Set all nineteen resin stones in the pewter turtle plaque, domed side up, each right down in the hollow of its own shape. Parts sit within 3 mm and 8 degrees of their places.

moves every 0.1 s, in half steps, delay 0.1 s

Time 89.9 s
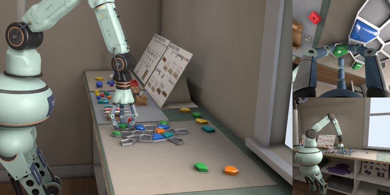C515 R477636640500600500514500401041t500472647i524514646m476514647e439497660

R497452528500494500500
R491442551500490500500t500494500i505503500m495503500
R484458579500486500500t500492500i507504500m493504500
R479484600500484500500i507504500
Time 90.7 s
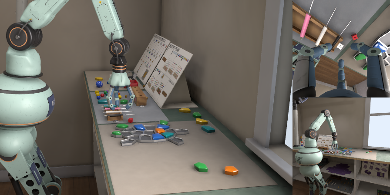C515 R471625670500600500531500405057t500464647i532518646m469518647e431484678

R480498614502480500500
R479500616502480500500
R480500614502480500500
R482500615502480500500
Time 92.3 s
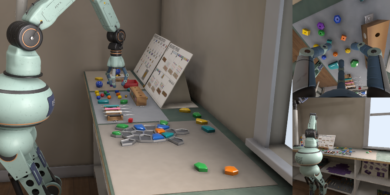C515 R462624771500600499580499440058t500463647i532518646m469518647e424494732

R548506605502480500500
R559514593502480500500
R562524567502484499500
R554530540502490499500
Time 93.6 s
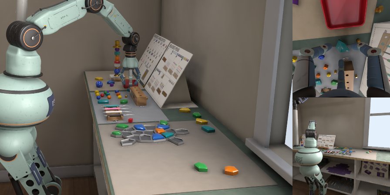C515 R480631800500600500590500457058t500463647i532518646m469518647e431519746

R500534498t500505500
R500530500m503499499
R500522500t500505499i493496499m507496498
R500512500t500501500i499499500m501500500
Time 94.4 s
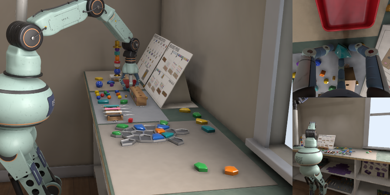C515 R480639799500600500591500460045t500469646i527515646m474515646e432524748

Rt500505500
Rt500504500i496498500m503498500
Rt500504500m503498500
Rt500504500i497498500m503498500
Rt500501500i499500500m501500500
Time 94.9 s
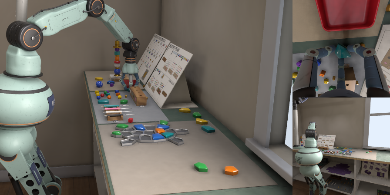C515 R480639799500600500591500460035t500475646i522513646m478513646e432524748

Rt500504498i495497498m505497498
Rt500506497i492495496m508496496
R500494500
R500486500t500506498i492495497m508495497
R500476500
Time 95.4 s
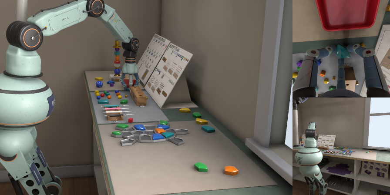C515 R480638799500600500591500460032t500477646i521512646m479512646e432524748

R500470500
R500472500m508496497
R500480500
R500490500
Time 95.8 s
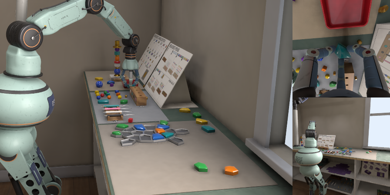C515 R480633799500600500591500460032t500477646i521512646m479512646e431520747

hold
R500500500
hold
R498498500
R493488494500496500500
R485478484500494500500
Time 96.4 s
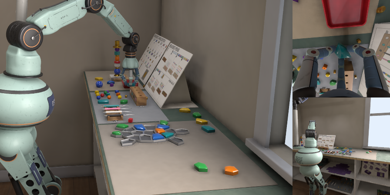C515 R480631799500600500591500460032t500477646i521512646m479512646e431519746

R468470461500486500500
R454472437500478500500
R452480414500472500500
R456492396498468501500
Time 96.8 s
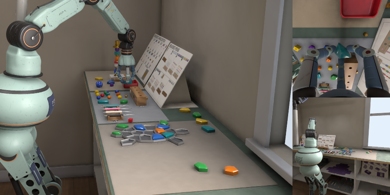C515 R473626792500600501595500469032t500477646i521512646m479512646e428507742

R468498389498466501500
R478500383500466502500
R488500384500466502500
R494500383500466502500
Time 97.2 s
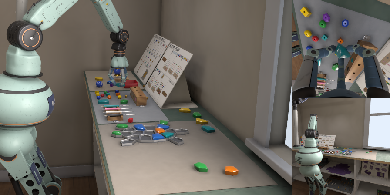C515 R466625768500600501600500494032t500477646i521512646m479512646e426494730

R500500383498466501500
R504500384498468500500
R508500385500468500500
R513500382500466500500
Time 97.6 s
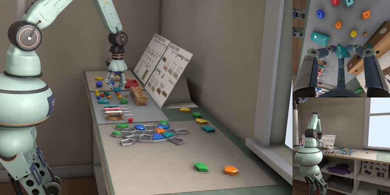C515 R466625742500600500598500519032t500477646i521512646m479512646e427488717

R515500382498466500500
R517500385498466501500
R518498385498466501500
R520500386500466500500
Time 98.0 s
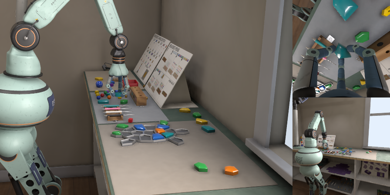C515 R469625717500600500590500543032t500477646i521512646m479512646e430485703

R522500386500466500500
R525500385498466500500
R526500387498466500500
R527500385498464500500
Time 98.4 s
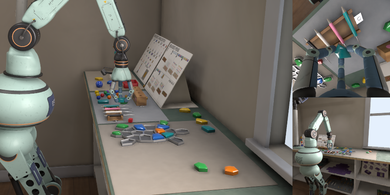C515 R473625691500600501577500564032t500477646i521512646m479512646e432485689

R526500387498466500500
R526500389500466500500
R528500387500466500500
R527502385498466500500
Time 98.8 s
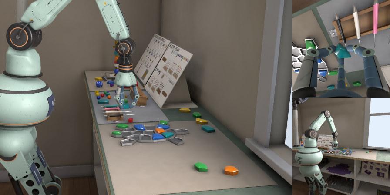C515 R479625666500600501558500582032t500477646i521512646m479512646e435488676

R525508385498466500500
R523516392498468500500
R515526409498474500500
R506534434498480500500
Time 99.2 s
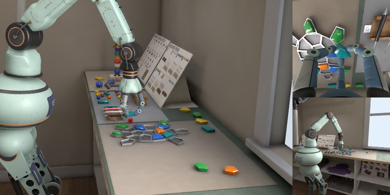C515 R484626642499600500536500593032t500477646i521512646m479512646e437494663

R503528464499488498500
R499516487
R500506498
hold
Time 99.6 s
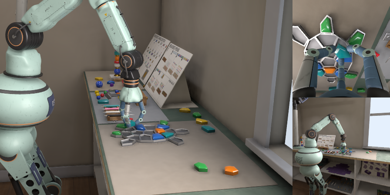C515 R485632632500600500527500596032t500477646i521512646m479512646e439499657

hold
R500500502
hold
hold
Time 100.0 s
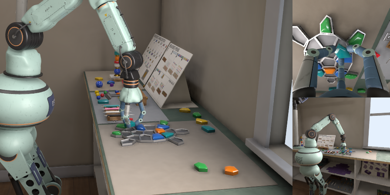C515 R485632632500600500527500596032t500477646i521512646m479512646e439499657

hold
R498504500
R496506499
R498506500
R500506500
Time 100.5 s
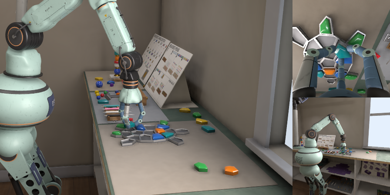C515 R484633632500600500527500596032t500477646i521512646m479512646e440499656

R500506500
R500506500t500504499i494496498m506497498
Rt500502499i498499499m502499499
Rt500499500i501501500m499501500
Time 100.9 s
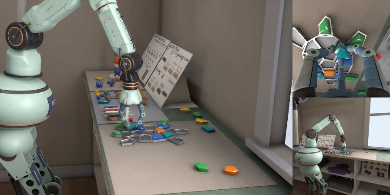C515 R484635632500600500527500596032t500476646i521512646m479512646e440500656

Rt500497500i503502500m497502500
Rt500497500
hold
Rt500498500
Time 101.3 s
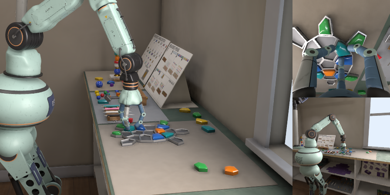C515 R484635632500600500527500596038t500474646i524514646m477514646e440500656

Rm499500500
hold
hold
R497486503
R495468513
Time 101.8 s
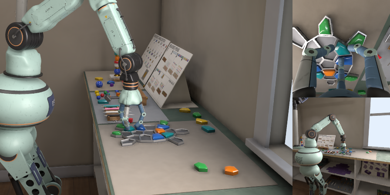C515 R484634632500600500527500596040t500472646i524514646m476514646e440500656

R486456540
R477456566t500493500i506503500m494504500
R467472591t500487500i511507500m489507500
R461490608
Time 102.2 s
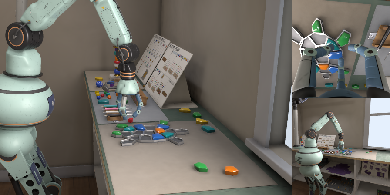C515 R481625643501600499527500596046t500469646i526515646m474515646e436492662

R459498615
R459500614
R457500615
R459500614
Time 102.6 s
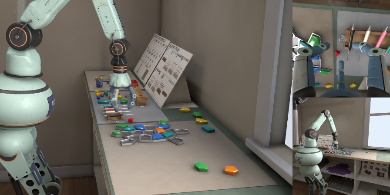C515 R472625667501600499527501596066t500459646i535521646m465520646e432486675

R459500614
R460500612
R459500614501500502500
R459500614
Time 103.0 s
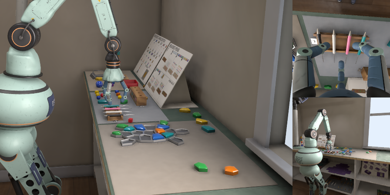C515 R463625693501600499527501596066t500459646i535521646m465520646e429482689

R459500614
R461500614
R461506614502502500500
R460512610
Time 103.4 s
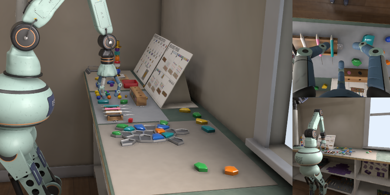C515 R454625718500600499527501596066t500459646i535521646m465521646e425481703

R467520593
R477526568
R488522540
R496514517
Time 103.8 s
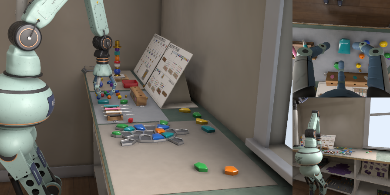C515 R447629736500600500528500596066t500459646i535521646m465521646e424484716

hold
R500502500
hold
hold
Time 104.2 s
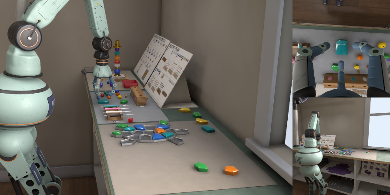C515 R447631737500600500528500596066t500459646i535521646m465521646e424486718

hold
R502500500500506500500t500502500i498498500m502499500
R502500500500514500500t500505499i493496499m506496499
R502502500498534500500t500501500i498499500m502499500
R502500500498554500500t500505499i494497499m506496499
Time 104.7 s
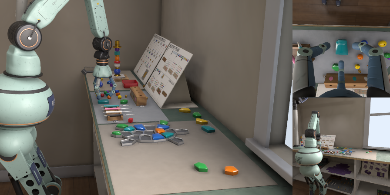C515 R447631737500600500532500595062t500461646i534519646m466520646e424486718

R502500500500568500500t500500501i502501501m498501501
R502500500500576500500
R502500500500578500500t500498501
R502500500500580500500
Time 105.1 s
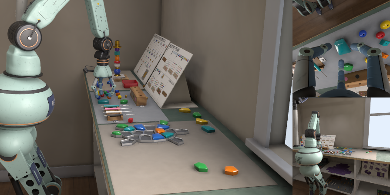C515 R448631737500600500572500569058t500463647i532519646m468518646e425486718

R502500500498580500500
R502500500498580500500
R503500503500582500500
R504500501500582498500
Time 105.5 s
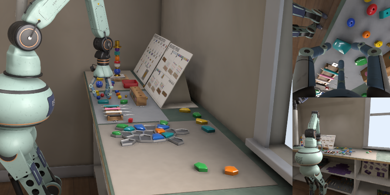C515 R448631737500600500599500516061t500462647i533519647m467519647e425486718

R502502500498580500500
R502506500500578500500
R502510500500572500500
R502510500500564500500
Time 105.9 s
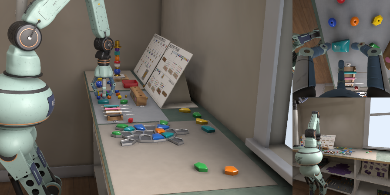C515 R449631737500600500590500457061t500462647i533519647m467519647e425487719

R502508500500542500500
R500508500500522500500t500501500i499499500m501500500
R500518500t500504499i495497499m505497499
R500528502500502498500t500503500i498499500m503498500
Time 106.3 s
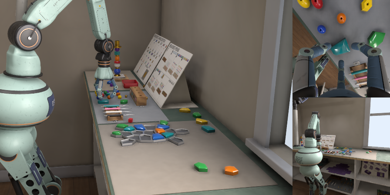C515 R449633737499600500571501429061t500462647i533519647m467519647e427488719

R500526500t500504499i496497499m504497499
R500518500t500504500i497498500m503498500
Rt500505500i496498500m504498500
R500502500i496498501
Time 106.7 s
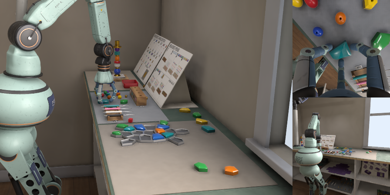C515 R449638738500600500570500429051t500466646i529517646m471517646e430492721

Rt500504500i496498500m503498500
Rt500504500i496498500m503498500
Ri496498500m503498501
Rt500500501i499499500m500500501
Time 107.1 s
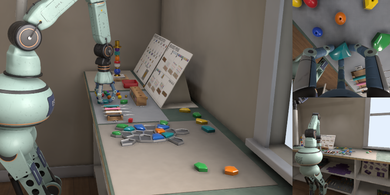C515 R449639738500600500570500429042t500471647i525515647m474515646e430492722

Rt500503499i495497498m504498498
Rt500506497i491495496m508495496
Rt500507497
Rt500507498i491495497m508495497
R500492500
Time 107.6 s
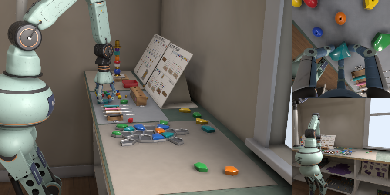C515 R449639738500600500570500429040t500472646i523514646m475514646e430492722

R500484500
R500476500t500507498i492495498
R500470500
R500472500
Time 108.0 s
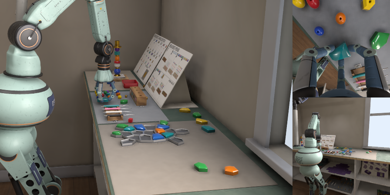C515 R449636738500600500570500429040t500472646i523514646m475514646e428490720

R500480500
R500490500
hold
hold
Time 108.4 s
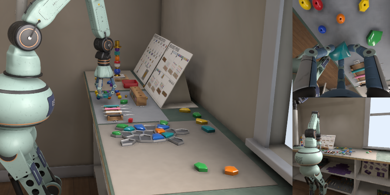C515 R449631738500600500570500429040t500472646i523514647m475514646e425487719

R504490493500496502500
R511478480500492502500
R528470455500482500500
R542472430500470500500
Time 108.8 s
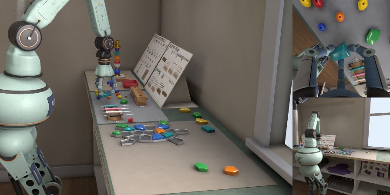C515 R450629736500600500572500431040t500472646i523514647m475514646e425485716

R551484410500462500500
R558494399500458500500
R561500398500456500500
R563500398500454500500
